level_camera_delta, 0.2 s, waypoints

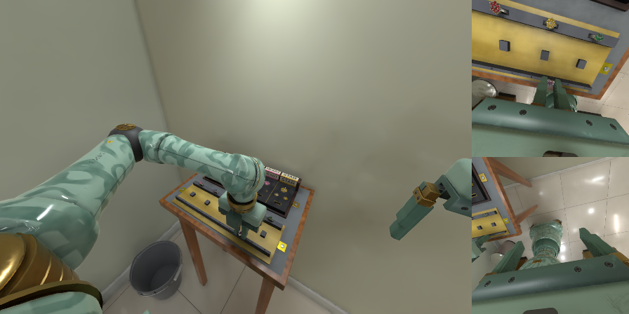R 294 221 104, 0 100 0, 84 0 -54, 110. L 14 417 251, 0 100 0, 84 0 -54, 14. Base. Head 32 34. Camera 435, 0 55 83, 100 0 0

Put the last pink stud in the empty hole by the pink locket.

R500500500500500500500 L545474574500499500490 B500500500
